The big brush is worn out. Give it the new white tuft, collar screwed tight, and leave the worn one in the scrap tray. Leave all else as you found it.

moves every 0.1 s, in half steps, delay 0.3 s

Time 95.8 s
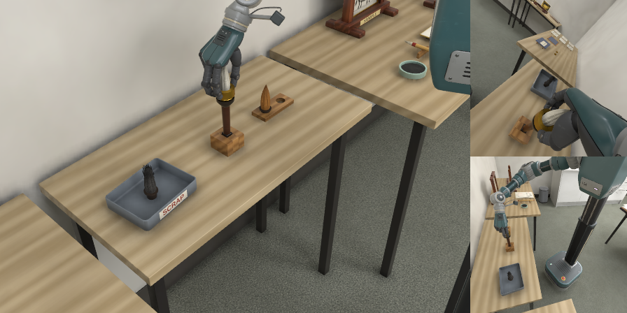C540 R485677517500600499434500425039t515519624i524574625m506573625r490543556l478542551e577606541

R503498496500464500500t500499500i500502500m500502500
R502498498502448500500t500495500i500505500m500505500r500499501l500499501
R500500498502432500500t500494500i499506500m500506500r500499502l500500503
R500500498500414500500r500498506l500499504
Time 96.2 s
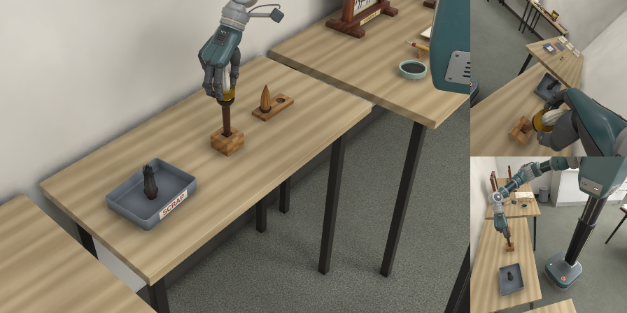C540 R485677517500600499445499416044t515517624i524576625m506576625r490543556l478542551e575607540

R502500498500400500500t500498500m500502500r500499504
R502498498500394500500l501498505
R502498498500394498500r500498503l501498503
R502498498500394498500t500501500l501499503
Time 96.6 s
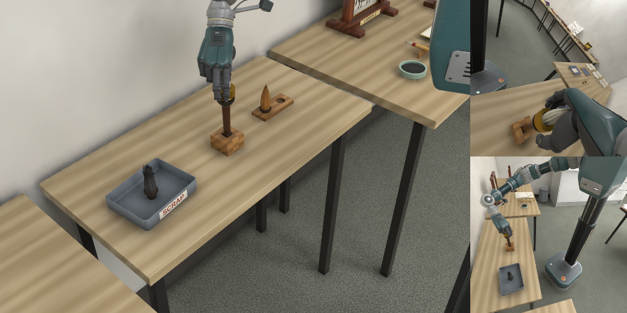C540 R485677517499600500496500400055t515511624i524582625m506582625r490541560l478541555e563608536

R502498498502394500500r500499503
R502498498502394500500
R502498500502394500500r500501501l500500501
R502500500502394500500r500501501
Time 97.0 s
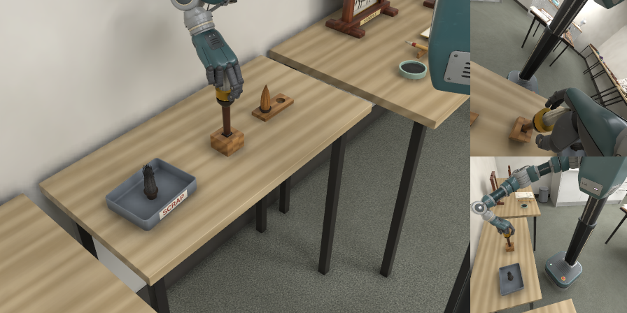C540 R485677517500600499567499426055t515511624i523582625m506582625r490539564l479539559e544606526

R500498498502394500500r500501501e480472497
R503498496500394498500
R502498498500394498500
R502500498500394500500
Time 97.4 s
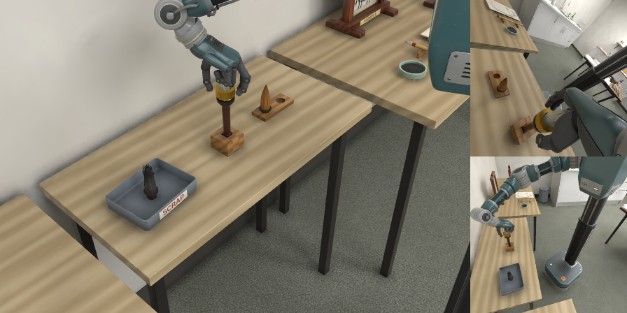C540 R485677517500600500600500495055t515512624i523582625m506582625r490540565l479539560e536603520

R500500498500396502500
R501500496500396500500
R501498496500396500500
R501498494500396500500
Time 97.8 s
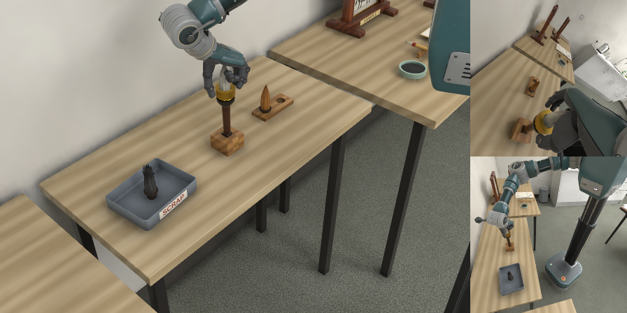C540 R484677517500600500574500567055t515512624i523582625m506582625r490540566l479539560e536597524

R501500494498396500500
R501498496498394500500
R503498496500394502500
R503498496500396502500
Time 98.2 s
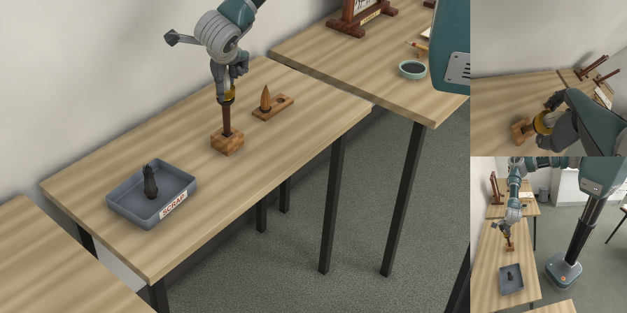C540 R484677517500600500507500600055t515512624i523582625m506582625r490540566l479539560e542591531

R501498496500398502500
R501498496500412502500
R500498498498428500500
R500498500498450500500e536492514
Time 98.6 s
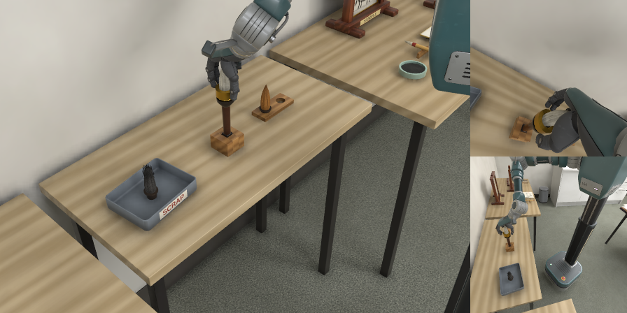C540 R484677517500600500435500576055t515512624i523582625m506582625r490540566l479539560e554584540

R500498500500470502500
R500498498500486502500e517506505
hold
hold
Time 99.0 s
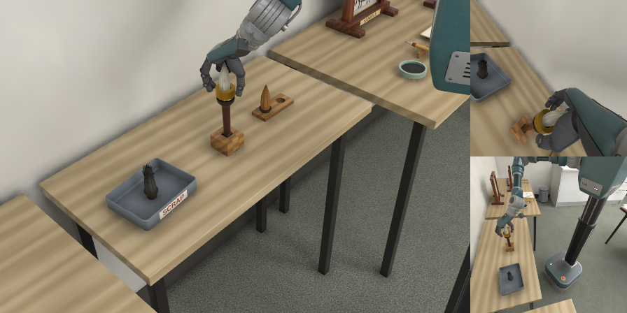C540 R484677517500600500407500537055t515512624i523582625m506582625r490540566l479539560e564580545

hold
R502500498500502500500t500506500i500495500m500494500
R502500498500504500500t500511500i500489500m500489500
R502500498500508500500t500511500i500488500m500489500
R501500496500510500500t501509499i500497500m500497499r500500499l500500499
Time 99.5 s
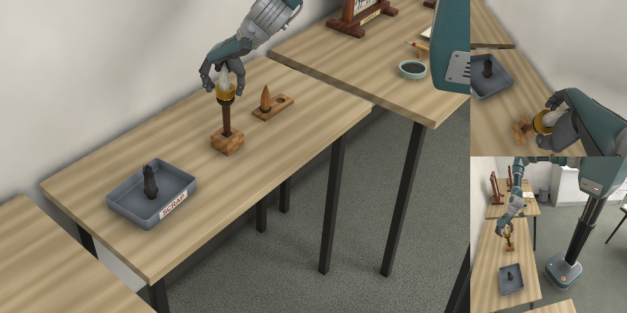C540 R484677517500600500406500534055t515512624i523582625m506582625r490540566l479539560e566581545

R501500496502516500500t502524494i499493498m500491496r500500497l501500497
R503500496502522500500t504539486i498485495m499484493
R500498498500536500500t503535488r500500497l501501497
R500498500500552500500t502525493i499488498m500487496r500500497
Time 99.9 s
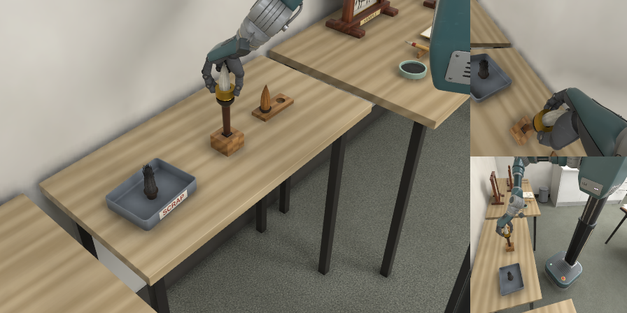C540 R484677517500600500408500540041t515519625i524574626m506575626r490540565l478539559e565582545

R500498500500574498500t502526492i499488497m500486495r500500497l500500498
R500498500502592498500t503529491i499486497m500485495r500500497l500500498
R498498498502600500500t503531490m499484495l500500498e434528462
R500498498502600500500t504536488i498481496m499479494r500501497l500501498
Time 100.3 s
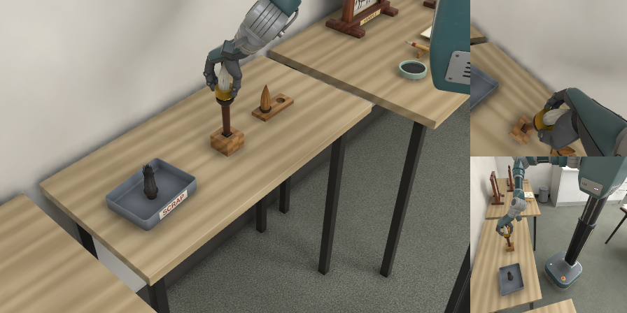C540 R485677517500600500425500566038t515521624i524574625m506575625r490540561l479540556e562585543

R500498500502600498500t504535488i498482496m499480494l500501498
R502498500502602498500t504534489l500501498
R502498500502602498500t504532490i498485496m500482494r499501499
R502498500502602500500t503530491i498486497m500484495l500501499
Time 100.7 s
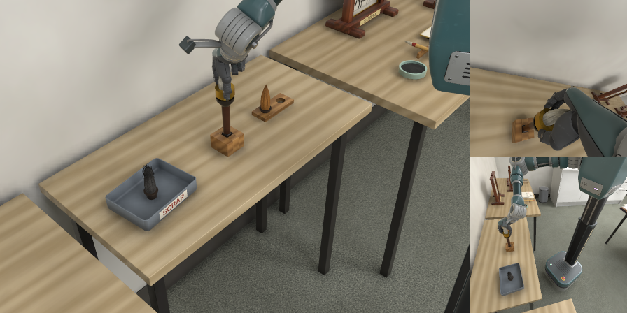C540 R484677517500600500487500599038t515521624i524573625m506574625r490540558l479540553e550591536

R502498498502600500500t503528492i498487497r500502499
R502500498500600498500t503527492m500485495e468516464
R502500498500600498500t503526493i499488498m500486496
R502498498502600500500
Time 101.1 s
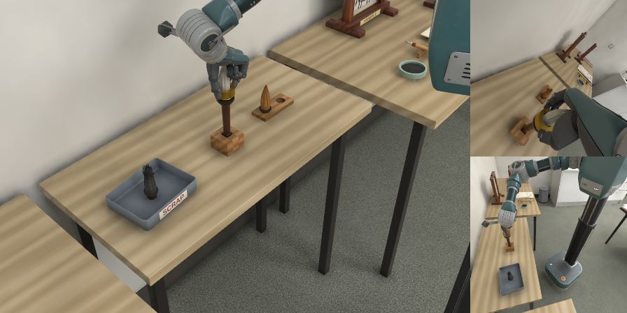C540 R484677517500600500558500582038t515520624i524573625m506574625r490542556l478542551e540597528

R502498498502600500500
R502498498502600500500
R502498498502600500500t503524494
R502498498500600500500
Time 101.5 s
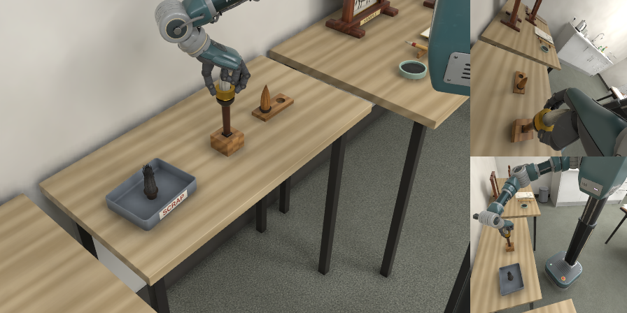C540 R485677517500600500598500521038t515520624i524573626m506574626r490543556l478542551e535601521

R504498499500600500500
R502498498502600500500
R502498498502600500500t503525493i498488497
R503498496502600502500
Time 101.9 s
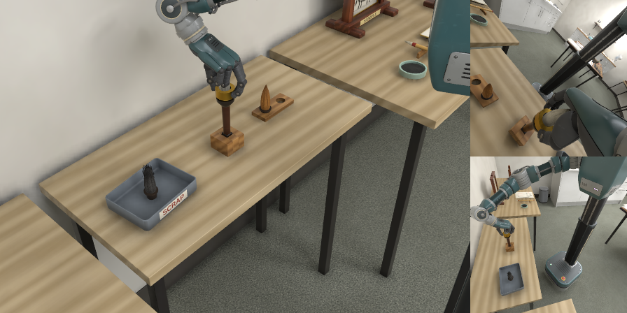C540 R485678517501600499586499450039t515520624i524573626m506574626r490543556l478542551e537605521

R503498496502600502500t503526493
R503498496502600502500t503528492i498487497m499485495
R500498498502600500500t503529492i498486497m499484495
R500498498502598500500
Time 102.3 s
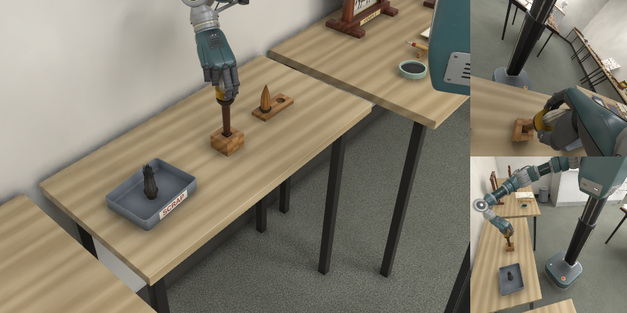C540 R485678517501600500530500405038t515520624i524573625m506574626r490543556l478542551e549607529

R501498496502584502500m500484495
R501496496502568502500
R501496496502548502500
R501496496502530502500t502525493i499488497m500487496
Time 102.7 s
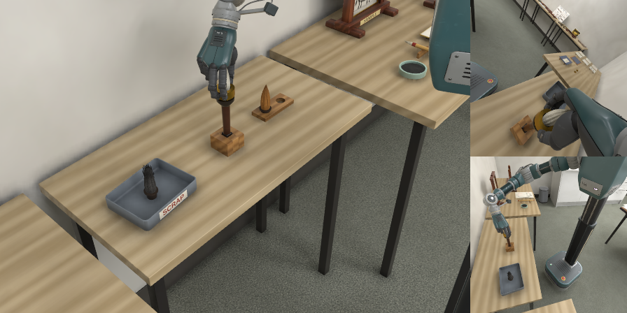C540 R485678517501600500460500408038t515520624i523573625m506574625r490543556l478542551e567608538

R501498496502514502500t501520495i499491498m500489497
hold
R501496496500500500500t501521495
Rt501522495i499490498
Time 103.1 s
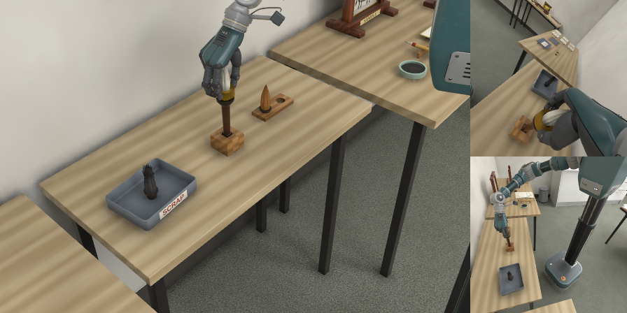C540 R485678517500600500434500425039t515520624i524573625m506574625r490543556l478542551e577607541

Rt501517497i499492499m500491498
R501498496500498500500t500506499i500497499m500497499
R503498496500496500500t500499500i500501500m500501500
R503498496500490500500t500499500i500501500m500501500
R502498498502486500500t500499500i500502500m500502500
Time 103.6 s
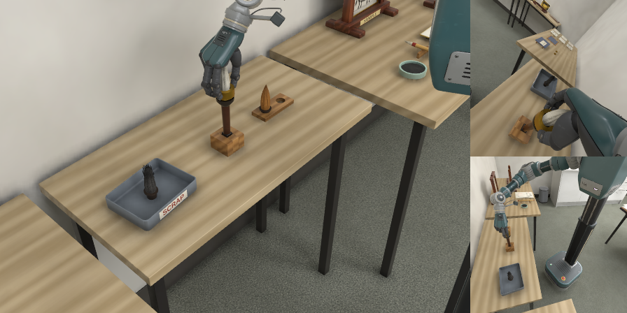C540 R485678517500600500433500426039t515519624i524573625m506574626r490543556l478542551e577607541

R500498498502476500500t500498500i500502500m500502500
R500498498500464500500t500495500i500505500m500505500r500499501l500499501
R502498498500448500500t500494500i500506500m500505500r500497503l500500503
R502498498500432500500t500496500r500498506l500499503
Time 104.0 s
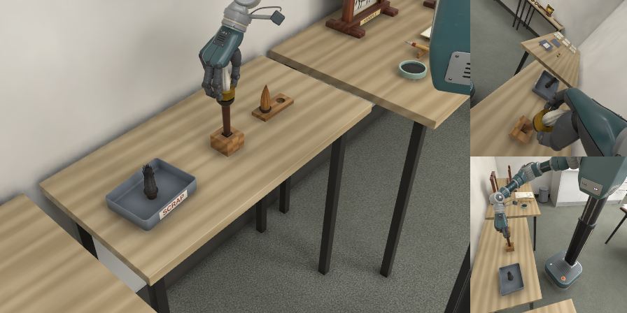C540 R485678517500600500438500421043t515517625i524575625m506576626r490543556l478542551e576607541

R503500496500414500500r500499504l501498506
R500500498500400500500r500500503l501499503
R500500498500394500500r500500502l500500503
R502498498500394498500r500500502l500500502
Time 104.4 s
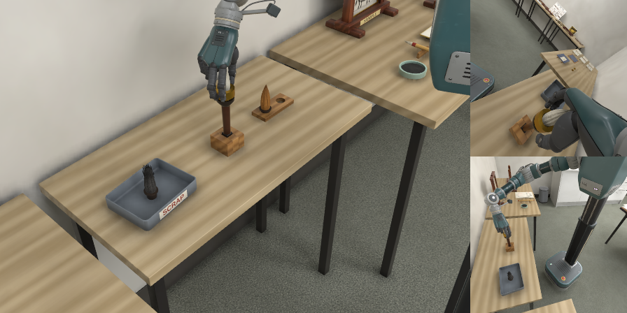C540 R485678517500600500470500404054t515512625i524581625m506581626r490540559l478541553e567608538

R502498498502394498500t500501500r500500502
R502498498502394500500r500500502
R502498498502394500500r500500502l500500501
R502498500502394498500
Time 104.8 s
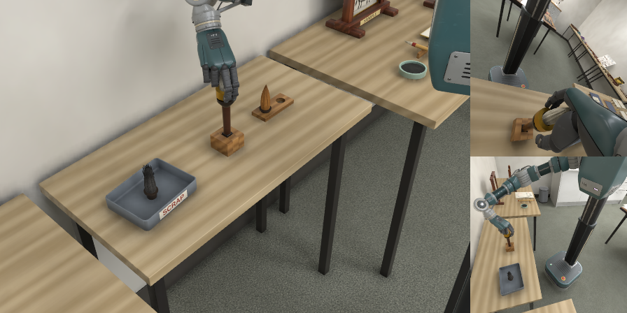C540 R485678517500600499543499410055t515511625i524582625m506582626r490540563l478540558e548607528

R502498500502394498500l501499501
R500500498500394500500e483476495
R503500496500394500500
R502498498500394500500
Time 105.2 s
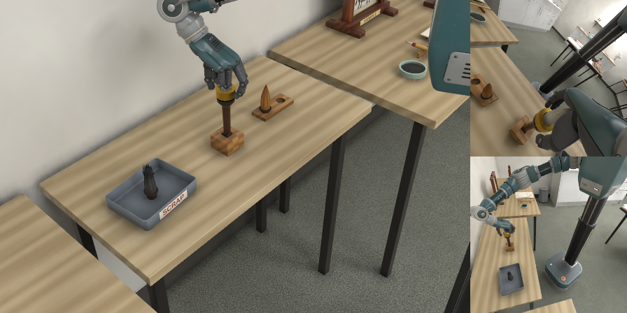C540 R485678517500600500594500466055t515512625i524582625m506582626r490540565l478540559e536604521

R500500498500394500500e508470522
R501500496500396500500
R501498496500396500500
R501498496500396500500
